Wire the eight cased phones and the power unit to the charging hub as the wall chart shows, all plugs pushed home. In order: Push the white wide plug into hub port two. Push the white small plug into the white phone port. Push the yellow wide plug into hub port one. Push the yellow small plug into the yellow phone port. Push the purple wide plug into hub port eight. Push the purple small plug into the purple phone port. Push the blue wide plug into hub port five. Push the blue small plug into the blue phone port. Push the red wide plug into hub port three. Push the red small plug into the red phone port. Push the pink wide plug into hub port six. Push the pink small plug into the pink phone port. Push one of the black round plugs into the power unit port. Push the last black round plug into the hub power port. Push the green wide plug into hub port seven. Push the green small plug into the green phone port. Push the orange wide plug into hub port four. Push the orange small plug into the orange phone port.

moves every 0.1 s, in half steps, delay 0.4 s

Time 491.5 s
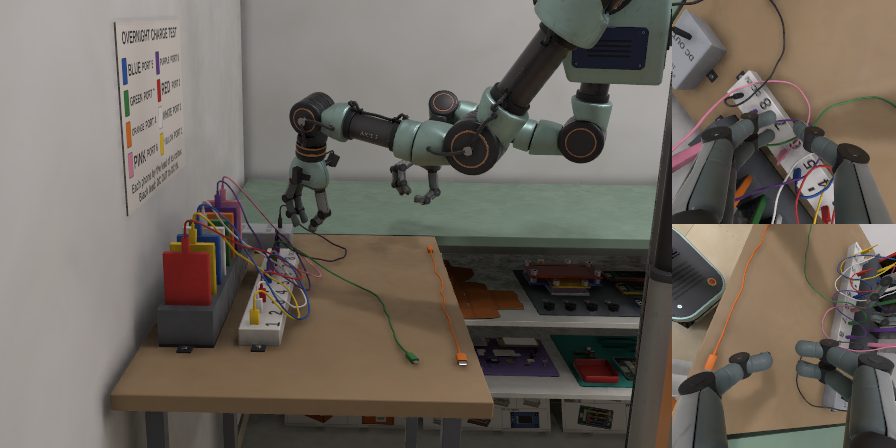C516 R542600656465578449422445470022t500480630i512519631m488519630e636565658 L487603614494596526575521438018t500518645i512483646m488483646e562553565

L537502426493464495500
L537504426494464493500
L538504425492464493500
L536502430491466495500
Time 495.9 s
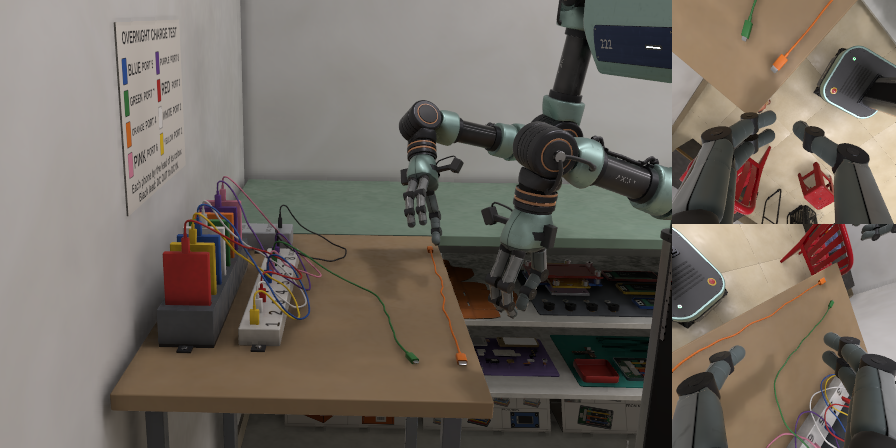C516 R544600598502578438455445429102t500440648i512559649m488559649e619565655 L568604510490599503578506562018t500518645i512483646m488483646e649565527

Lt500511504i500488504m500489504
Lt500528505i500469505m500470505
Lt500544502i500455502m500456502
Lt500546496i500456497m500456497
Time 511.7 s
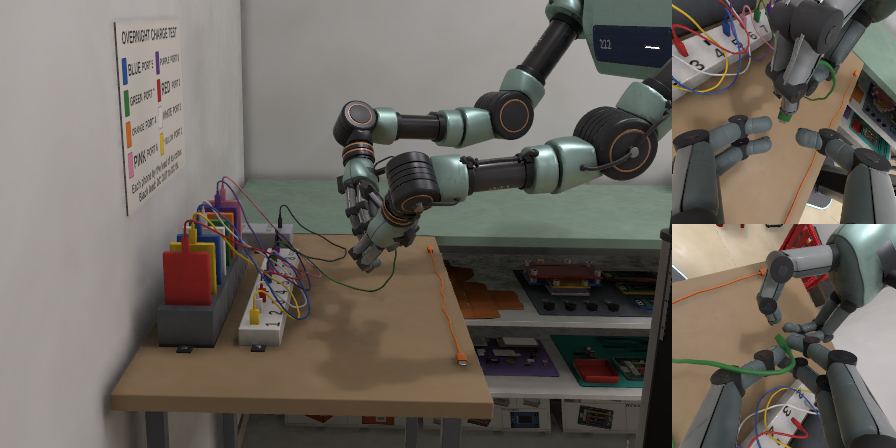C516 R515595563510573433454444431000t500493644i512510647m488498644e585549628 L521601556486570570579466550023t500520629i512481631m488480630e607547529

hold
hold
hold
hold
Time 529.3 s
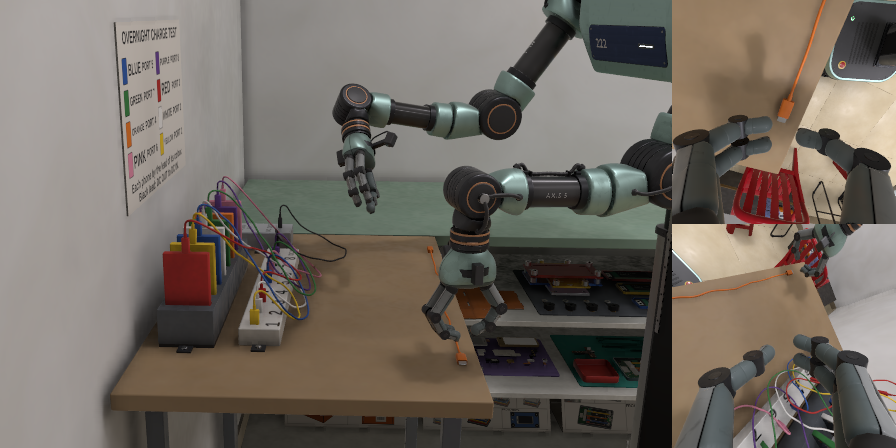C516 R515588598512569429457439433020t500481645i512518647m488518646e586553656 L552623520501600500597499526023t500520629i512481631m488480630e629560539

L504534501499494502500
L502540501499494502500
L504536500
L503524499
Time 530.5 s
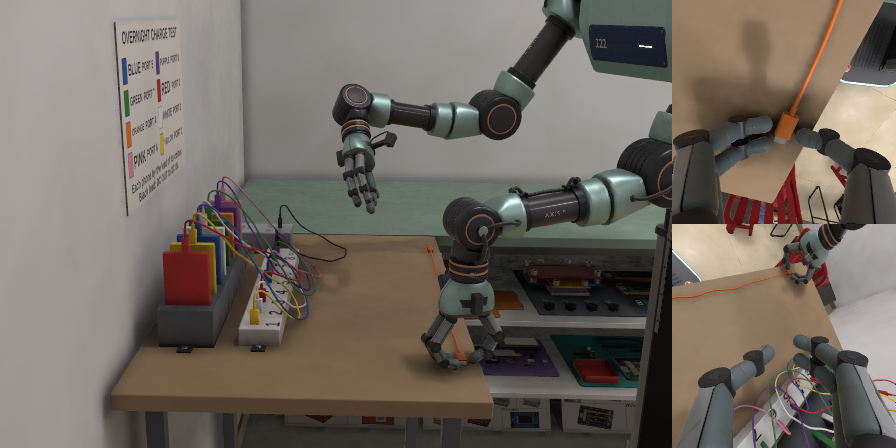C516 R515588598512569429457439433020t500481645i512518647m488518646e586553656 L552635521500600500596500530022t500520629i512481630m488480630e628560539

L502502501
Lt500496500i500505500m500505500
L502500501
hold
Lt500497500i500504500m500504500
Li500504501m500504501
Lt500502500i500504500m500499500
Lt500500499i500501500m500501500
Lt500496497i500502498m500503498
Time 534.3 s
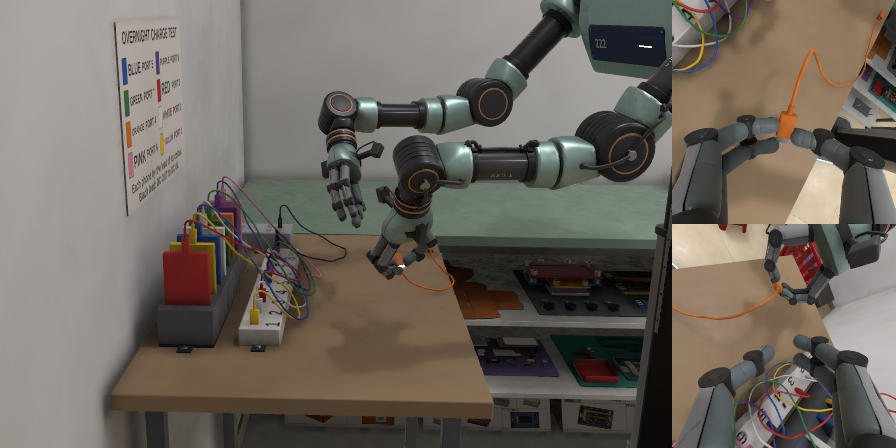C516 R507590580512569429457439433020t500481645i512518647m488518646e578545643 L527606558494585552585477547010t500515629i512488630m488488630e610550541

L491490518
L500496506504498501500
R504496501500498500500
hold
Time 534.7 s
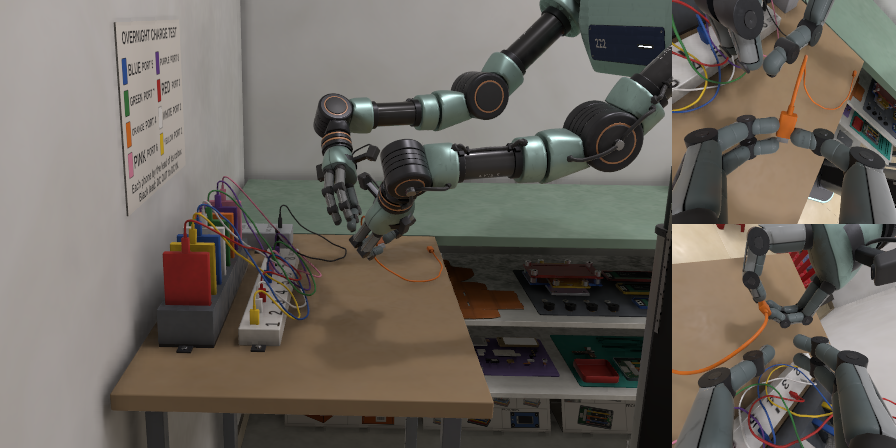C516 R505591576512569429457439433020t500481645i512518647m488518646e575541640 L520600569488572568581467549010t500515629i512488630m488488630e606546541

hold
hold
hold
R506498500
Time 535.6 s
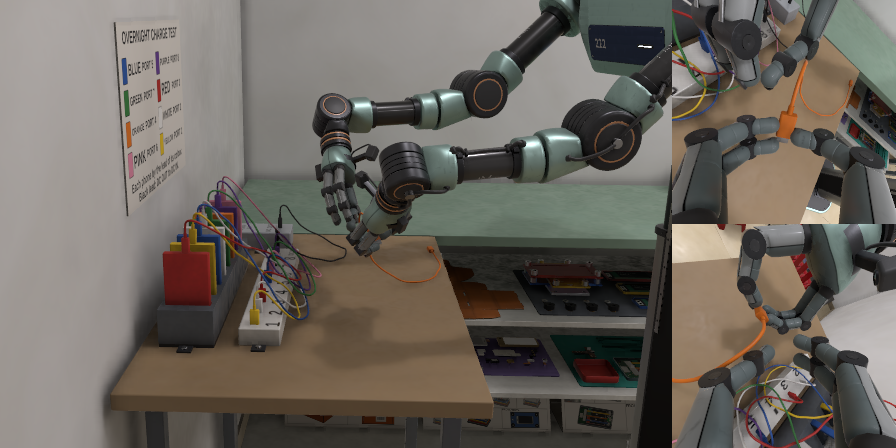C516 R506591575513569429457439433020t500481645i512518647m488518646e574540640 L519600571486570571580466549010t500515629i512488630m488488630e605545541

R522504500500496496500t500504500i500496500m500496500
R513504499t500505500i500495500
R508504497t500505500i500495500m500496500
R506504496t500505500i500495500m500495500
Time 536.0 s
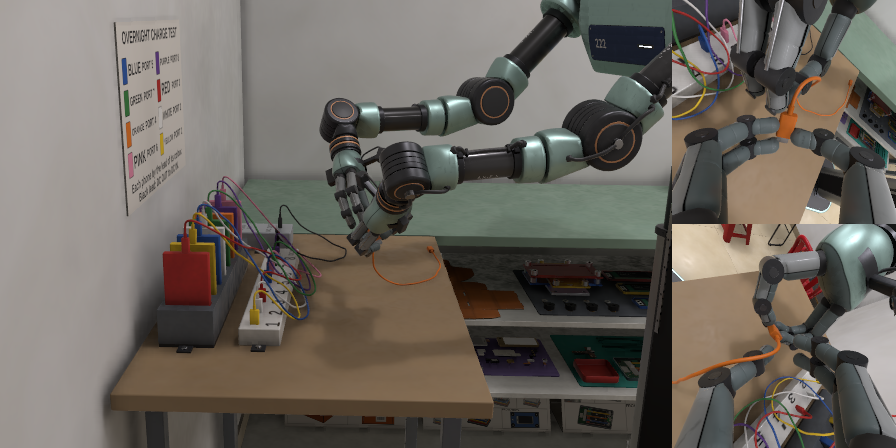C516 R513592575519568429456441432020t500481645i512518647m488518646e578544640 L519599571486570571580466549010t500515629i512488630m488488630e605545541

Rt500505500i500495500
R504500500t500505500i500495500m500495500
Rt500503500i500494500m500495500
Rt500499500i500499500m500495500 Li500508496m500505498
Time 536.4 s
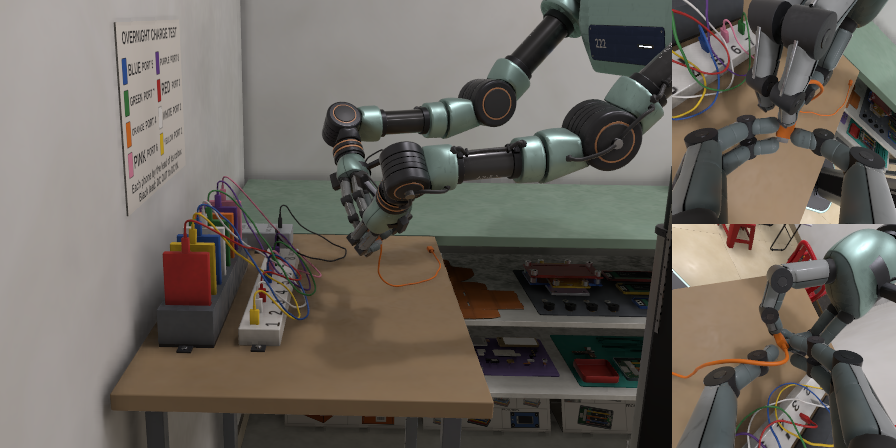C516 R515594575521567429456441432010t500486645i512514647m488514646e579544640 L519599571486570571580466549010t500515629i512488630m488488630e605545541

R503500499m500495500
Ri500500499m500495500
Rm500495500
R504498500t500501500i500498499m500499500
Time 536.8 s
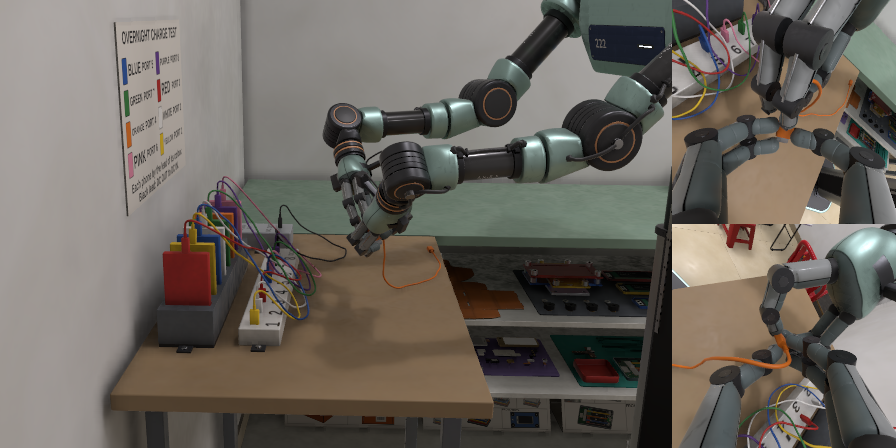C516 R515594574521567429457441432002t500490646i512510648m488508647e579545640 L519599571486570571580466549010t500515629i512488630m488488630e605545541

Rt500512495i500489496m500493496
R504500500t500519490i500484493m500488493
Rt500518491i500484493
Rt500517491i500484493m500490495
R504498500t500517491i500483493
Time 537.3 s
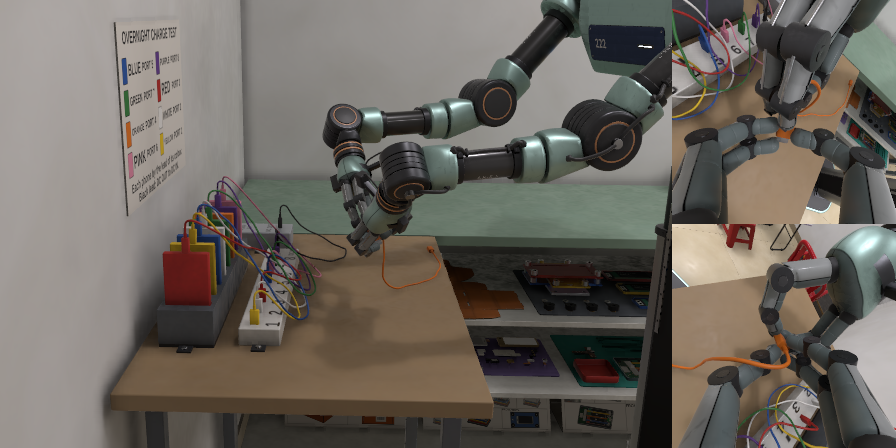C516 R515594574521567429457441432001t500489646i512510647m488503647e579544639 L519599571486570571580465549010t500515629i512488630m488488630e605545541

R505500498i500483492m500491495
Rt500518490i500482492m500490495
Rt500520489i500481491m500489494
Rt500522487i500479490m500487493
Rt500525485i500476488m500485491
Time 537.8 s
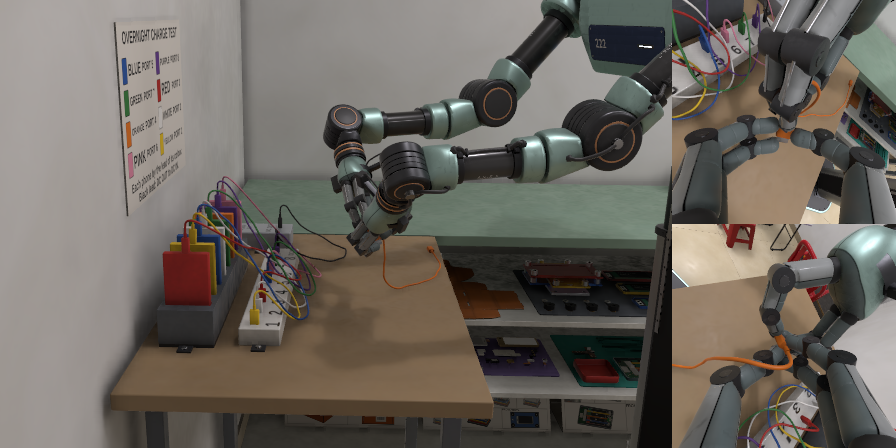C516 R515595574521567429457441432000t500492644i512509647m488498644e579545639 L519599571486570571580466549010t500515629i512488630m488488630e605545541

Rt500527482i500474486m500483489
Lt500494497i500506497m500504498
Lt500498499i500502499m500501499
Lt500501500i500499500m500499500
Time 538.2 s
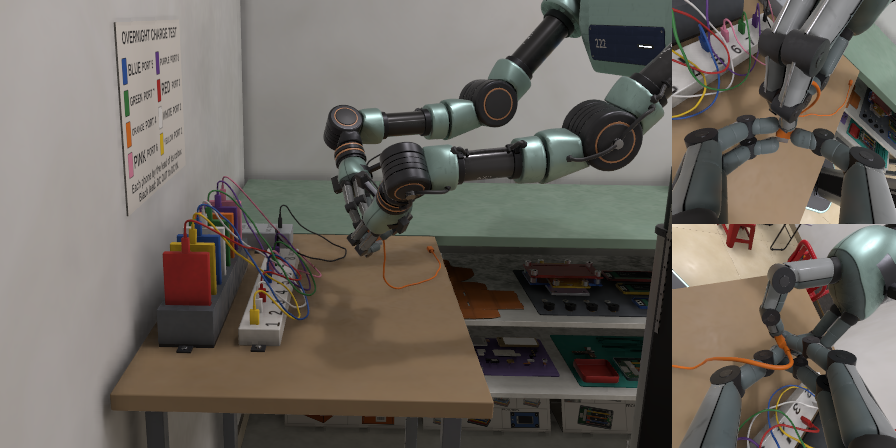C516 R515595574521567429457441432000t500493644i512509647m488498644e579545639 L519600571486570571580466549010t500515629i512488630m488488630e605545541

Lt500502500i500498500m500498500
Lt500504500i500497500m500497500
Lt500505500i500496500m500496500
Lt500503500m500496500
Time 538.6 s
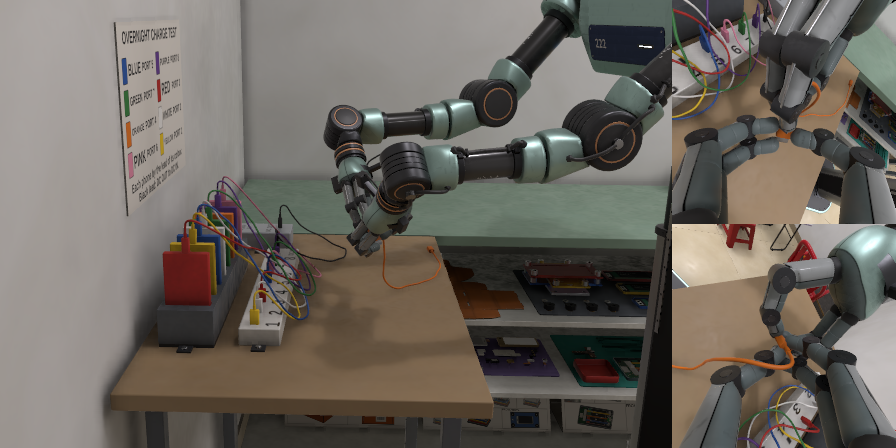C516 R515595574521567429456441432000t500494644i512509647m488497643e579545639 L519599571486569571580466549010t500515629i512488630m488488630e605545541

hold
Li500498500m500498500
hold
hold
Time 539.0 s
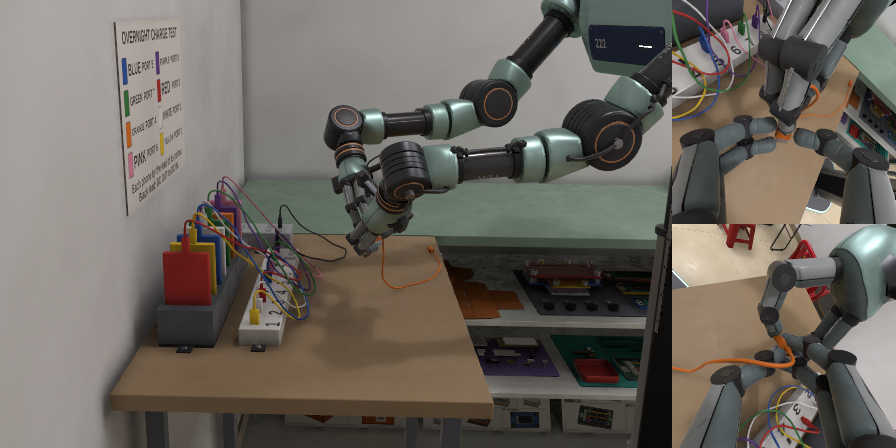C516 R515595574521567429457441432000t500494643i512510647m488497643e579545639 L519599571486569571580466549017t500519629i512484630m488484631e605545541

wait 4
L507500494
L512502485
L518506475
L521508469
L518506470
L514504480
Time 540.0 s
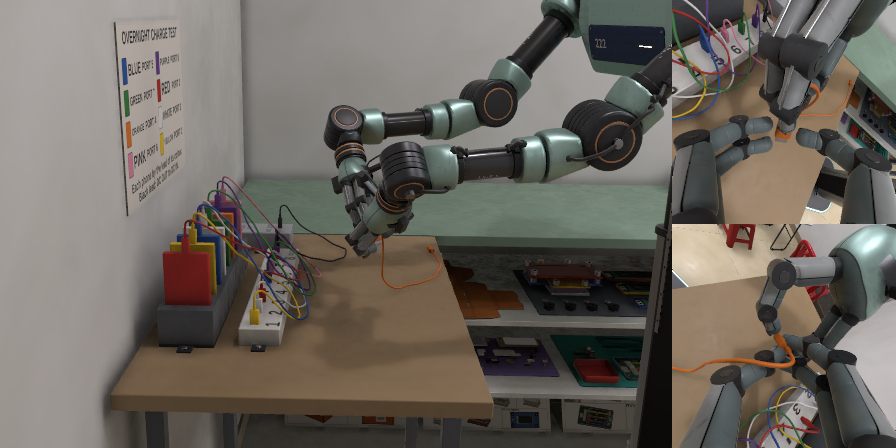C516 R515595574521567429457441432000t500494643i512510647m488497643e579545639 L519600570486570571580466549022t500520629i512481630m488481631e605545541

L508502490
hold
hold
hold
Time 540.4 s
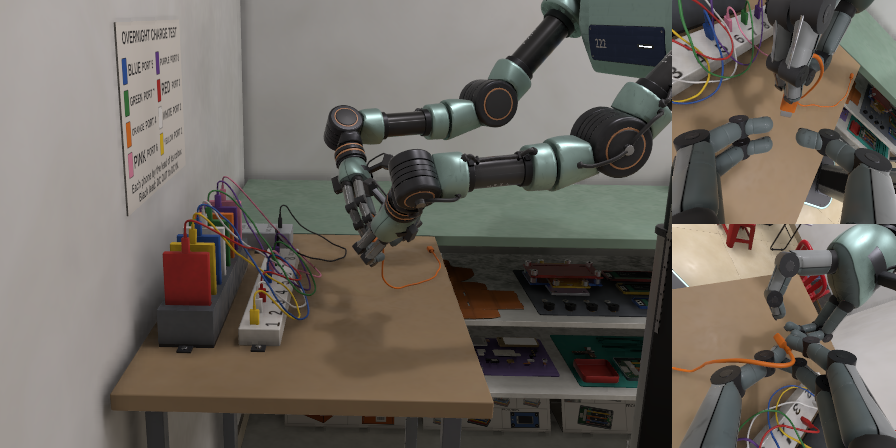C516 R515595574521567429457441432000t500494643i512510647m488497643e579545639 L522601564486570571580466549022t500520629i512481630m488481631e608548538

hold
hold
hold
B503500501
B513501503
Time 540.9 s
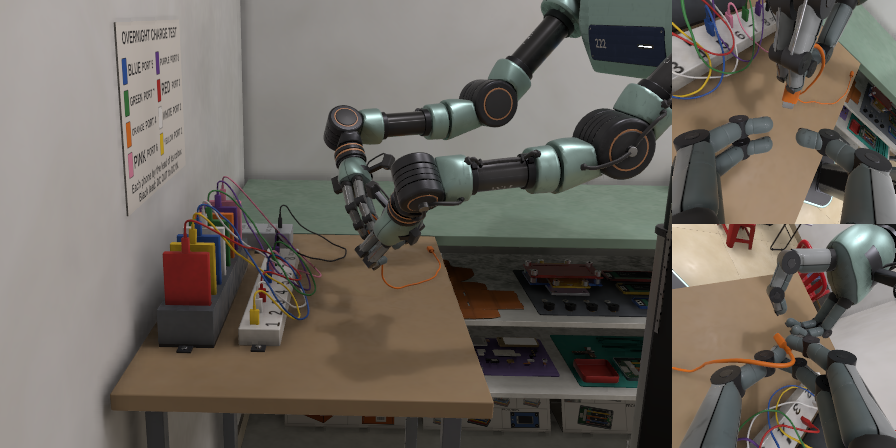C516 R515595574521567429457441432000t500494643i512510647m488497643e579545639 L523602563486570571580466549022t500520629i512481630m488481631e609548537

B526501507
B538502510
B544503511
B545503512
B541503511
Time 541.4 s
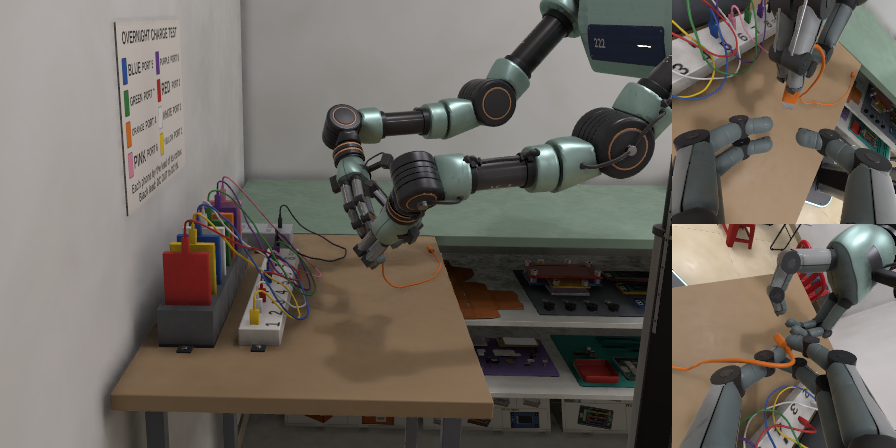C516 R514594572521567429457441432000t500494643i512510647m488497643e577545638 L521601561486570570580466550022t500520629i512481630m488481631e607548536

B532502509
B518501505
hold
hold
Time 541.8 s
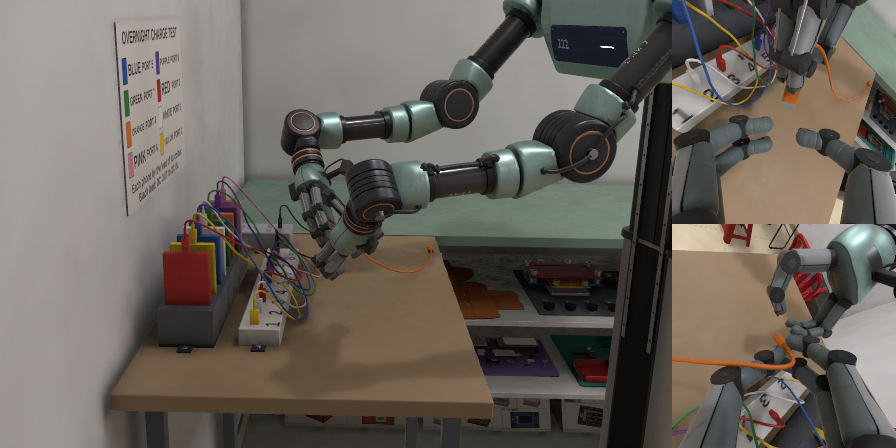C516 R494596560524567430459441430000t500494643i512510647m488497643e559544630 L502603550484570570578465553022t500520629i512481630m488481631e592547529

hold
hold
hold
hold
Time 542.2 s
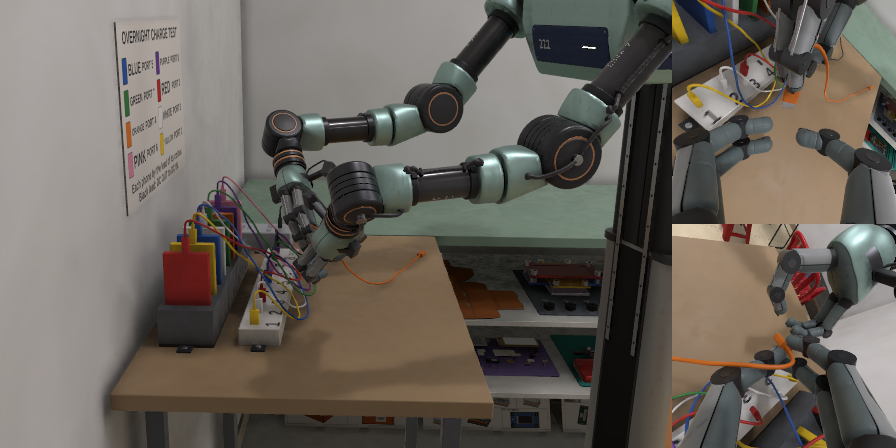C516 R490595556525567430460441429000t500494643i512510647m488497643e551545626 L498602546483569570577465553022t500520629i512481630m488481631e585549525

hold
hold
hold
R500496506503504503500 L511498498498504506500
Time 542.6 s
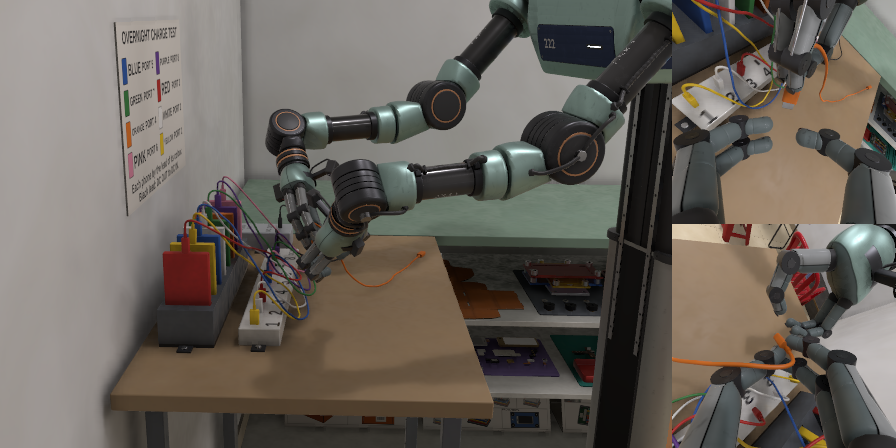C516 R490595557524567430460441430000t500494643i512510647m488497643e550544626 L498602546483570570577466554022t500520629i512481630m488481631e585548525

R491500512507506505500 L514502491495510513500
R486504520512510509500 L521506485492516521500
R482504525515514510500 L529506481488520525500
R484504526517514511500 L533506483487520527500
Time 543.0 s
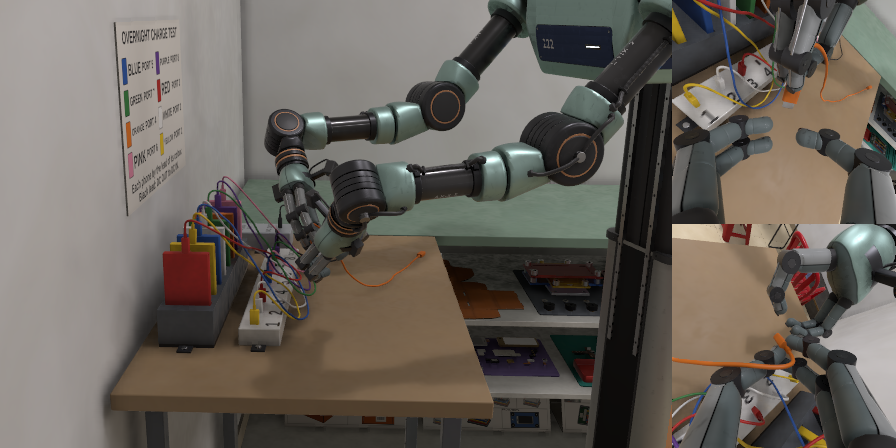C516 R490595557524567430460441430000t500494643i512510647m488497643e550545626 L498602546483570570577466553022t500520629i512481630m488481631e585548525

R483504528518514514500 L534504483489520528500
R483504528516514513500 L534502483487522527500
R481504527516514513500 L536502484486524525500
R479506526517516511500 L536502486486524525500
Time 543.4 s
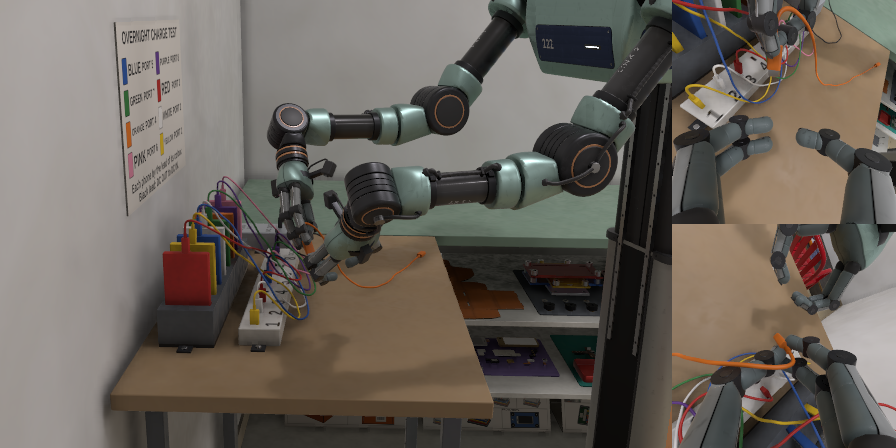C516 R486596561514575435458445428000t500494643i512510647m488497643e553547627 L503604543480571567588483545022t500520629i512481630m488481631e590552525

R480504524517516511500 L536502486488522525500
R482504525516514513500 L537498489488522525500
R484506526516514513500 L539496489486524525500
R481506527516514513500 L540494492484524524500
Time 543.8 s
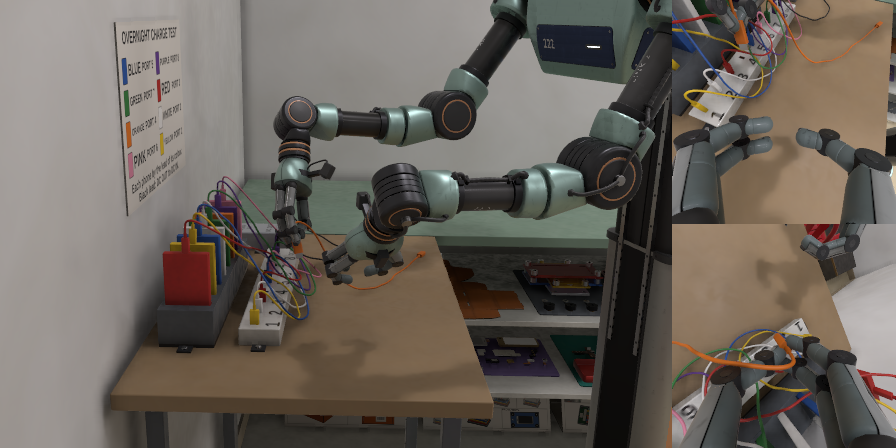C516 R481598568500583445455451425000t500494643i512510647m488497643e556550627 L510605539476573564595505530022t500520629i512481630m488481631e599557525

R481504527516514513500 L539494494485524522500
R482506525517514511500 L539494494485524522500
R480512524517514511500 L541492494485526522500
R476522517512510509500 L542492497485526522500
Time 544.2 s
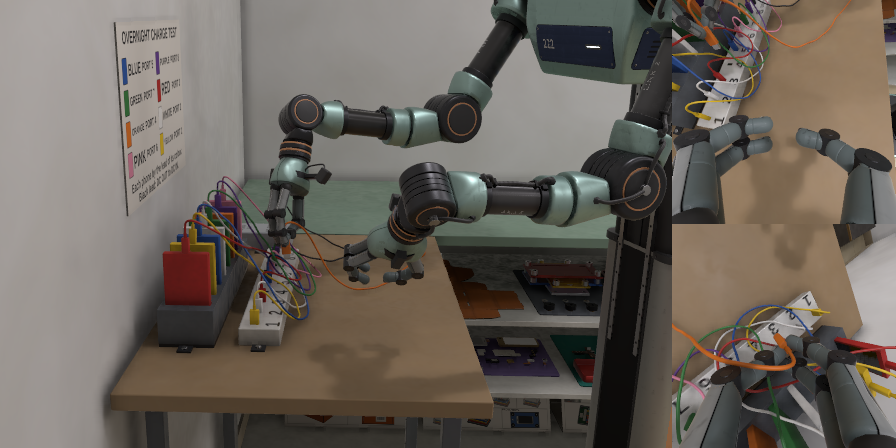C516 R476600573487589456450456425000t500494643i512510647m488497643e559551626 L518605536473575561596526511022t500520629i512481630m488481631e609561525

R477532508507504505500 L541490499486526520500
R479538505 L541488499486526520500
R480540503 L539488500486526520500
R489530502 L532490502489520517500
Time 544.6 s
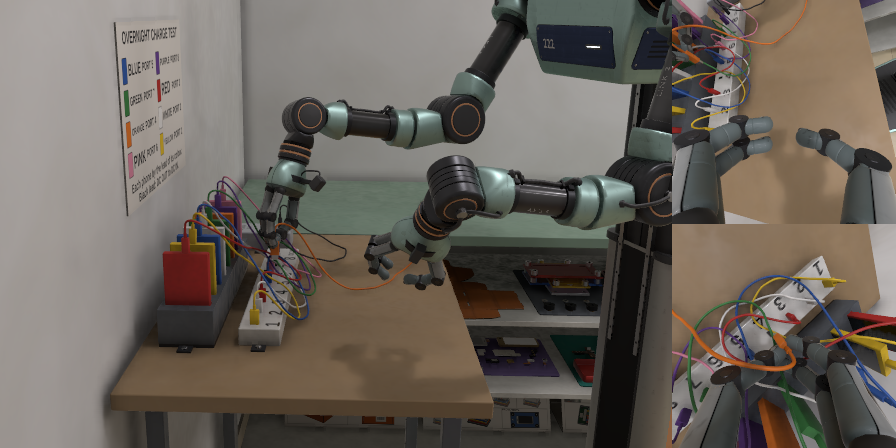C516 R471602579476592469446461425000t500494643i512510647m488497643e560551625 L526603534471577557590542490022t500520629i512481630m488481631e618564525

R497516501 L523492501493514512500
R501506503 L514494501495508507500
hold
R502498501
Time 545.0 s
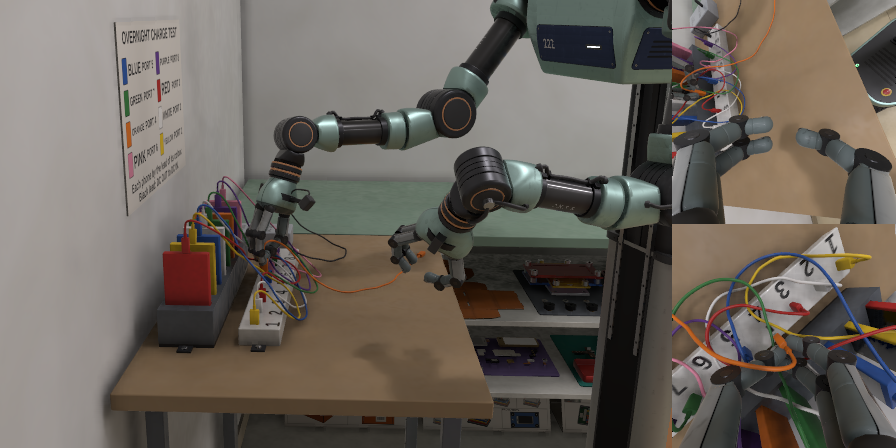C516 R466611579475593471446462425000t500494643i512510647m488497643e555548625 L534601534470578554579553469022t500520629i512481630m488481631e627565525

hold
hold
hold
hold
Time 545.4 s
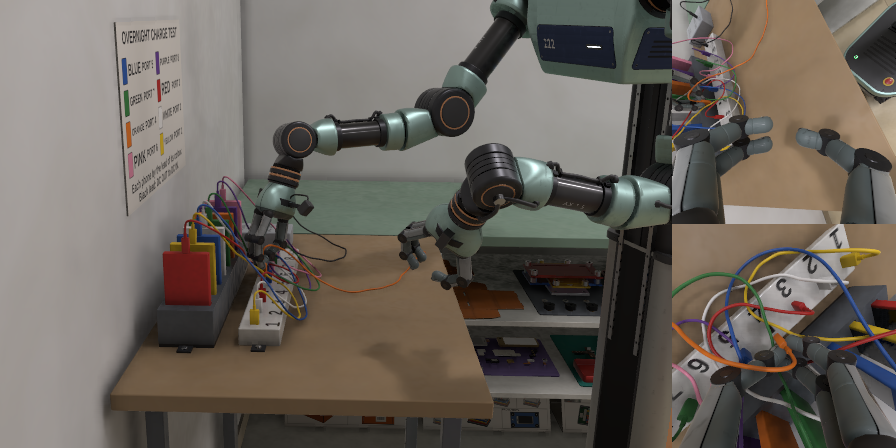C516 R466613580475592471446462425000t500494643i512510647m488497643e554548625 L537601534469578554575555463022t500520629i512481630m488481631e631565525

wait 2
R504504501502502501500
R506508500504502501500
R507510498504500500500
R507510498504500500500
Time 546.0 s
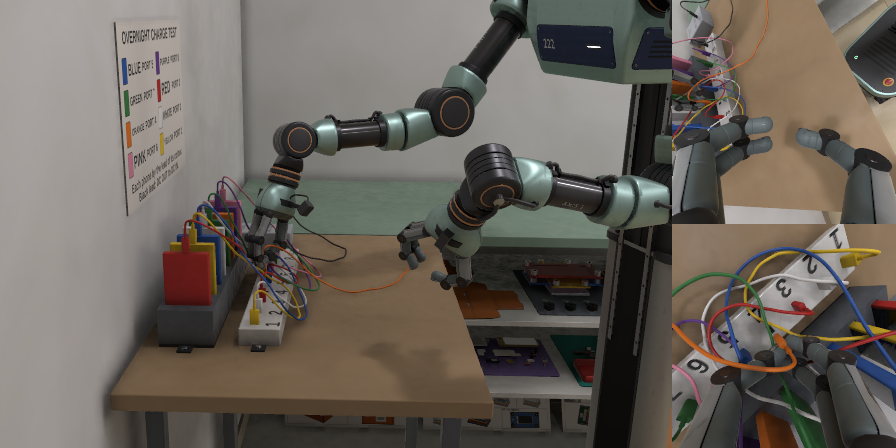C516 R466613579475592471446462425000t500494643i512510647m488497643e554548625 L537601534469578554575555463022t500520629i512481630m488481631e631565525

hold
hold
R502498501
hold
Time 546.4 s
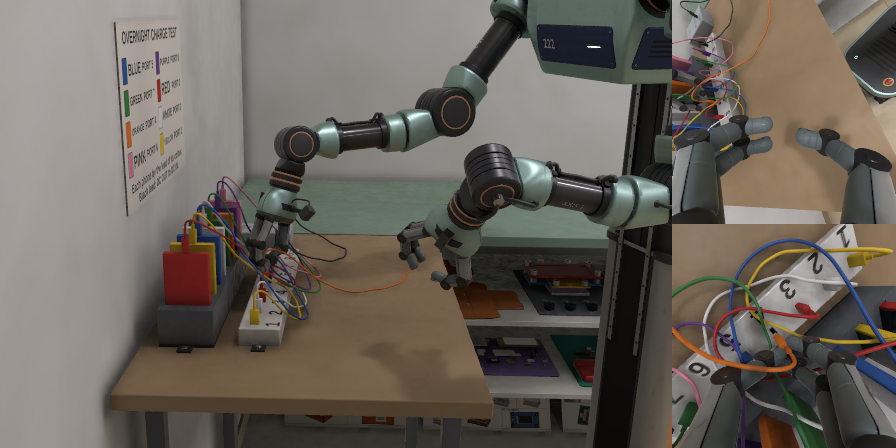C516 R467615579475593474446464424000t500494643i512510647m488497643e555548624 L537601534469578554575555463022t500520629i512481630m488481631e631565525

R502500501 L502498501
R502502501
R502504501
R501504503
R503506503
R504506501
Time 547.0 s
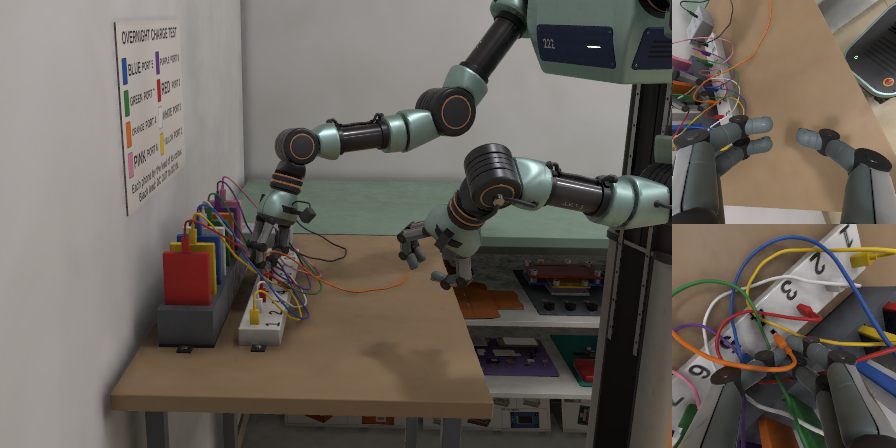C516 R467616579474593475445464424000t500494643i512510647m488497643e555548624 L537601534469578554575555463022t500520629i512481630m488481631e631565525

R502506501
R502504501
R501504503
R503506503
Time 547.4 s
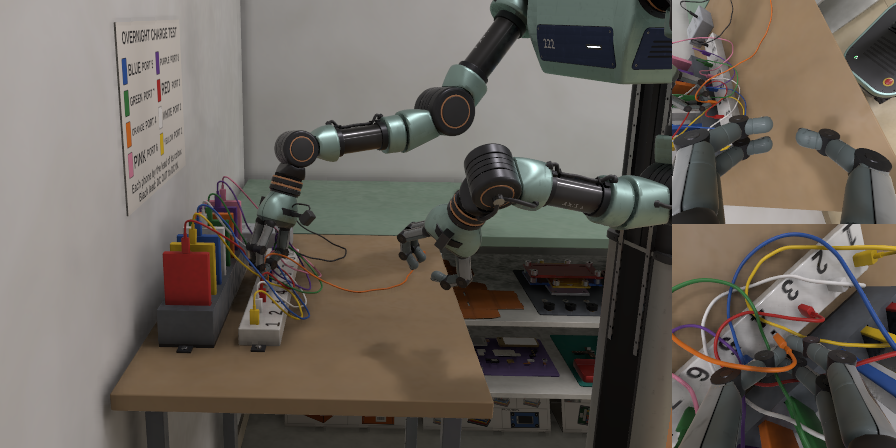C516 R467617579474593475445464424000t500494643i512510647m488497643e554547624 L537601534469578554575555463022t500520629i512481630m488481631e631565525

R502496501
hold
R502498501
hold
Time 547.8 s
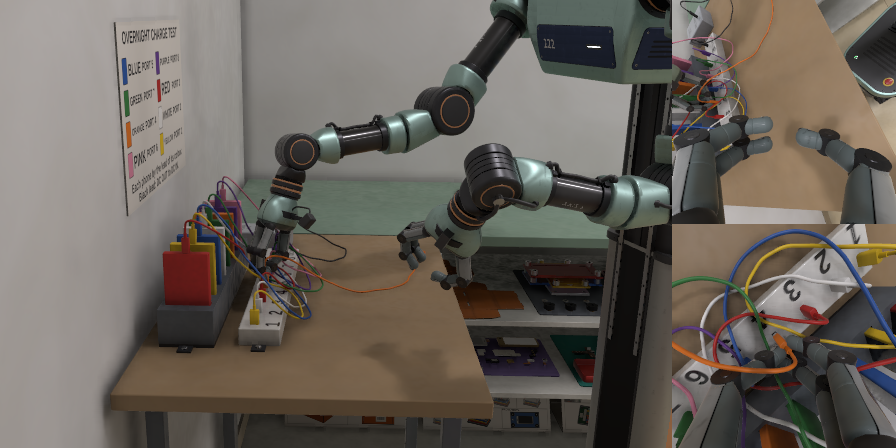C516 R467618579474593475445464424000t500494643i512510647m488497643e554547624 L537601534469578554575555463022t500520629i512481630m488481631e631565525

hold
hold
hold
R503504503
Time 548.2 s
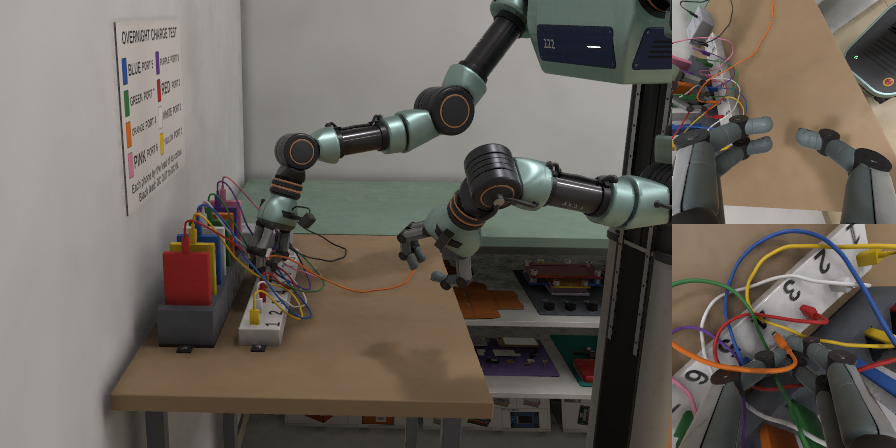C516 R467618579474593475445465424000t500494643i512510647m488497643e554547624 L537601534469578554575555463022t500520629i512481630m488481631e631565525

R503508503500498500500
R505510504
R505512504
R505514504
